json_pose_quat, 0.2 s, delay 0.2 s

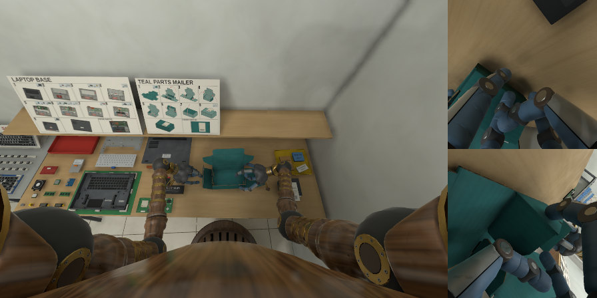R 481 -112 48, -6 86 -50, 8 51 86, 1, tips 0 35 122, 58 -1 179, 0 55 179, -100 0 179. L 491 185 56, 8 -52 -85, 0 85 -52, 0, tips 0 -30 134, 32 -6 189, -1 -32 189, -32 -3 190. Base. Head 0 60. Camera 101 1 1109, 50 0 -87, 0 -100 0
{"right": {"position": [0.481, -0.112, 0.048], "rotation": [0.047, -0.018, -0.867, -0.496], "gripper": 0.001, "thumb": [0.000, 0.035, 0.122], "index": [0.058, -0.001, 0.179], "middle": [0.000, 0.055, 0.179], "ring": [-0.100, 0.000, 0.179]}, "left": {"position": [0.491, 0.185, 0.056], "rotation": [0.040, -0.012, 0.962, -0.271], "gripper": 0.000, "thumb": [0.000, -0.030, 0.134], "index": [0.032, -0.006, 0.189], "middle": [-0.001, -0.032, 0.189], "ring": [-0.032, -0.003, 0.190]}, "base": [0.000, 0.000, 0.000], "head": [0.001, 1.050]}

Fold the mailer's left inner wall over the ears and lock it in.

{"right": {"position": [0.481, -0.111, 0.048], "rotation": [0.048, -0.017, -0.867, -0.497], "thumb": [0.000, 0.034, 0.121], "index": [0.052, 0.001, 0.179], "ring": [-0.092, 0.001, 0.181]}, "left": {"position": [0.493, 0.142, 0.078], "rotation": [0.043, -0.006, 0.929, -0.368], "thumb": [0.000, -0.031, 0.133], "index": [0.031, -0.006, 0.189], "middle": [-0.001, -0.034, 0.190], "ring": [-0.032, -0.003, 0.189]}, "head": [-0.001, 1.049]}
